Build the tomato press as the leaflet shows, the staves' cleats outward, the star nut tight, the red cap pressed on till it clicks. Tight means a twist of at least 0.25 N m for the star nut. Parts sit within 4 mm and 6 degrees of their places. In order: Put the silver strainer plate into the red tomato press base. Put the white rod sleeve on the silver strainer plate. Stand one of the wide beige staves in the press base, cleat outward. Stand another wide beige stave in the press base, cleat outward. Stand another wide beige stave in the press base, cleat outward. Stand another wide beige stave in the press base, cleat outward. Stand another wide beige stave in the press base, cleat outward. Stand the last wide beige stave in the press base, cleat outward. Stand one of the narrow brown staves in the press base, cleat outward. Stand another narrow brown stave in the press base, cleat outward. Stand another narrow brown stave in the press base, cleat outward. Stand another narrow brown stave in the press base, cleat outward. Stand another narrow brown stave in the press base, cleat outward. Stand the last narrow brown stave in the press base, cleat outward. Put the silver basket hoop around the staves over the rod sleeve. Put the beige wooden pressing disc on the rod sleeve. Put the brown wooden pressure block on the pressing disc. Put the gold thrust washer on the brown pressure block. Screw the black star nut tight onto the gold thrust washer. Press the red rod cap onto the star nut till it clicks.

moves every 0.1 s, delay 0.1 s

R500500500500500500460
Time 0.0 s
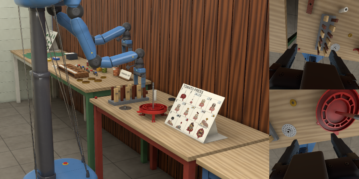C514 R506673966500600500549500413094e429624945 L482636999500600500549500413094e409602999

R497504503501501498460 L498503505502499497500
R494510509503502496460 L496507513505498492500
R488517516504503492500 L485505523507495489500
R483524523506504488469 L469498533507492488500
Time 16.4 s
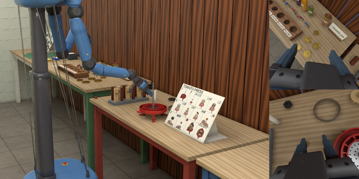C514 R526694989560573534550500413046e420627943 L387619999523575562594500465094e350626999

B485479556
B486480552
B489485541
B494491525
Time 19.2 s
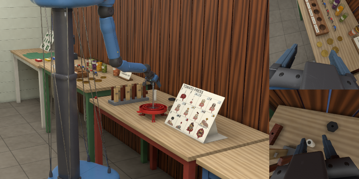C514 R543694999541572556581500441046e463627967 L353619999496574567600500506094e359626999

R490499516499492500500
R492504514499493500500
R496509508
R498506504500499501500
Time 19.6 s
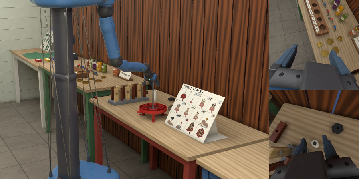C514 R539695999536573558585499448046e465626969 L353619999496574567600500506094e358626999

hold
hold
hold
R501510500
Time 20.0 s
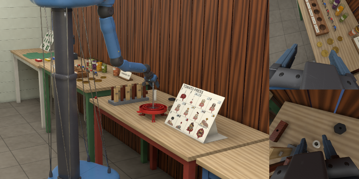C514 R539695999535573558586500448046e465626969 L353619999496574567600500506094e359626999

R502520501
R502525501
R501527500
R500522500
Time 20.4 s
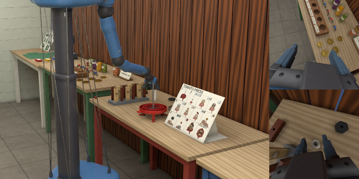C514 R540704999535573558586500448046e469624974 L353619999496574567600500506094e359626999

R500513500500499500500
R500506500
hold
hold
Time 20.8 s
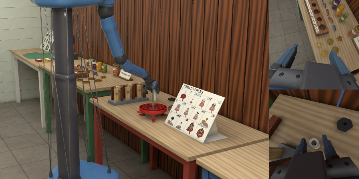C514 R540709999535573559586500449046e472623976 L353619999496574567600500506094e359626999

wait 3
R500500500500500500460
R500500499500500500460
R500501499500500500460
R500501500
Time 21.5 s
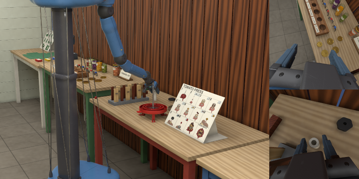C514 R540709999535573559586500449032e471623975 L353619999496574567600500506094e359626999

R500500500500500500468
hold
hold
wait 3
R500491498500502500500
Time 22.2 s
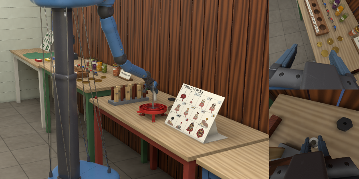C514 R540709999535573559586500449023e471623975 L353619999496574567600500506094e359626999

R500480493500504500500
R499474478500512500500
R500472463500521500500
R500468450500527499500
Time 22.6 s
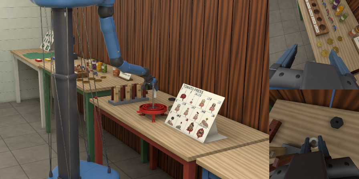C514 R539699999544574551576500435023e461628965 L353619999496574567600500506094e359626999

R500465443500531499500
R500464440500534500500
R500465440500534500500
R500465440500533500500
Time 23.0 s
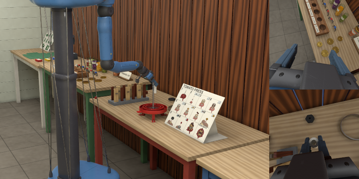C514 R539683999563574525537500407023e447629951 L353619999496574567600500506094e358626999

R499464439500533500500
R498464439499533500500
R497464440499533500500
R496463440500534500500
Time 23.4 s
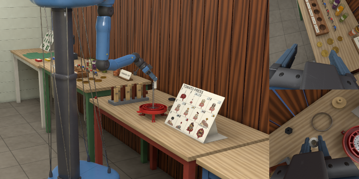C514 R537666996567574493488501401023e441629945 L353619999496574567600500506094e359626999

R494463440500534501500
R494464440499533501500
R494466441499533501500
R494471442499531500500
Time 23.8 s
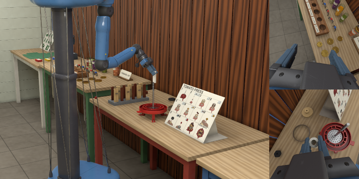C514 R534650970555574462442501419023e440629947 L353619999496574567600500506094e359626999

R493476444499528500500
R494483450499524500500
R495490459499519500500
R496498470499513500500
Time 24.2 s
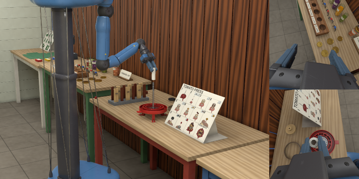C514 R531642948538574444417501445023e442629950 L353619999496574567600500506094e359626999

R498504481499508500500
R499504491499504500500
hold
R500501500
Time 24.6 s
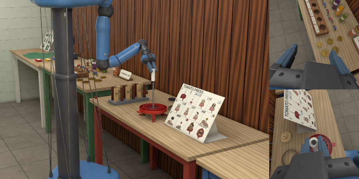C514 R531643943533573441413501451023e442629950 L353619999496574567600500506094e359626999

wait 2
R500503500
R501505500
R501505500
R500505500
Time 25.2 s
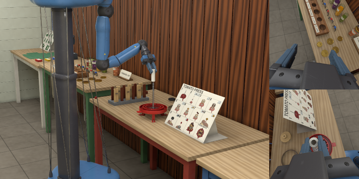C514 R531644943533573441413500451023e442629950 L353619999496574567600500506094e359626999

R499506500
R500506500
R500505500
R500505500
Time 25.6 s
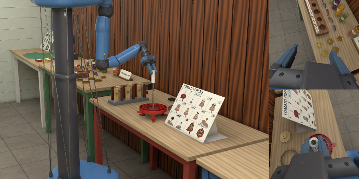C514 R531646943534573441413501451023e441629950 L353619999496574567600500506094e359626999

hold
hold
hold
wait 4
R500507501
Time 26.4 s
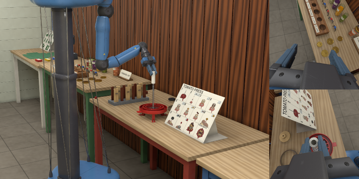C514 R531647943534573441413501451023e441629950 L353619999496574567600500506094e359626999

R500514501
R500517500
R500517500
R500517500
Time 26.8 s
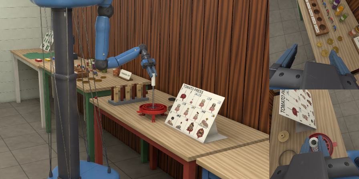C514 R531653943533573441413500451023e439629949 L353619999496574567600500506094e359626999

R500517500
R499517500
R499517501
R500517501
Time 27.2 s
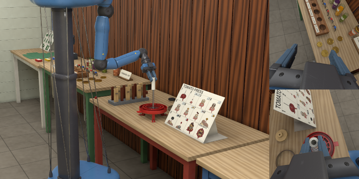C514 R531660943534573441413501451023e438628948 L353619999496574567600500506094e359626999

R500518500
R500517500
R500517501
R500517501
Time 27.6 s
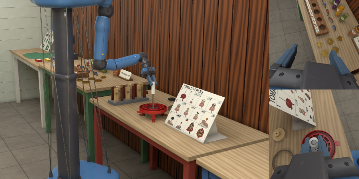C514 R531667943533573441413500451023e437628948 L353619999496574567600500506094e359626999

R500517500
R500517500
R500517501
R500517501
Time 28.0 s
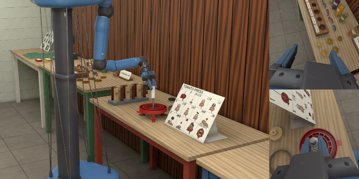C514 R531675943533573441413500451023e437628948 L353619999496574567600500506094e359626999

R500517500
R500517500
R500517501
R500517501
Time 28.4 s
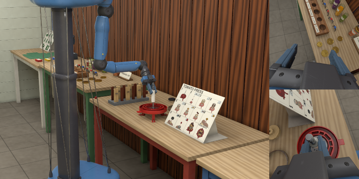C514 R531682943533573441413500451023e438628949 L353619999496574567600500506094e359626999

R500517500
R500514500
R499510501
R500505501
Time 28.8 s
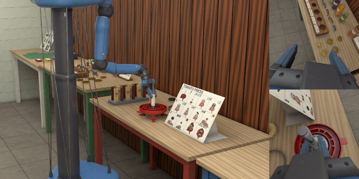C514 R531689943533573441413500451023e439629949 L353619999496574567600500506094e359626999

hold
hold
hold
R500502500
R499503500
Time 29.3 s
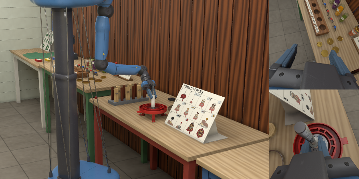C514 R531690943533573441413500451023e439629949 L353619999496574567600500506094e359626999

R499503501
R500504501
R500501500
hold
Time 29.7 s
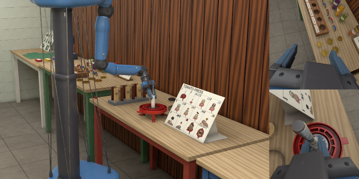C514 R531690943534573441413501451023e439629949 L352619999496574567600500506094e359626999

hold
hold
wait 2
R500501500500500500511
hold
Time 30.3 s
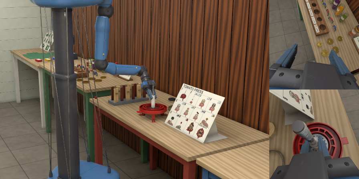C514 R531690943533573441413500451023e439629949 L353619999496574567600500506094e359626999

hold
hold
hold
hold
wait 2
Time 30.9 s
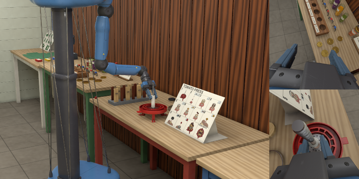C514 R531690943533573441413500451034e439629949 L353619999496574567600500506094e359626999

R500500500
R498496504
R495489509501500500494
R492484513
R491482516
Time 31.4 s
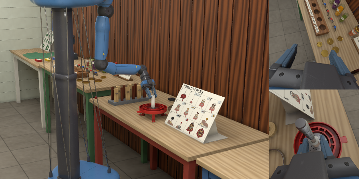C514 R529687946533574441413501451033e438628948 L353619999496574567600500506094e359626999

R492484521501496501500
R493490527503489503500
R495496536506482505500
R496500545508475507500
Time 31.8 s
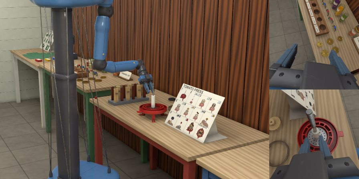C514 R526681957538577448419500441028e436628945 L353619999496574567600500506094e359626999

R496503547508473508500
R497504544507474509500
R498504537506477508500
R498503530505481507500
